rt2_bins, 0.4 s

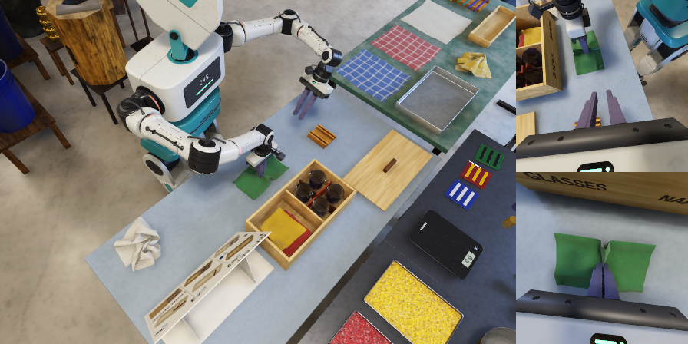R 401 -9 14, 0 1 -100, -22 -98 -1, 3. L 427 242 161, -15 -47 -87, -95 31 0, 22. Base. Camera 758 -686 1211, -26 48 -84, 85 53 4

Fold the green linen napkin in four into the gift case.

0 128 129 147 128 129 130 255 128 128 128 128 128 128 211 128 128 128
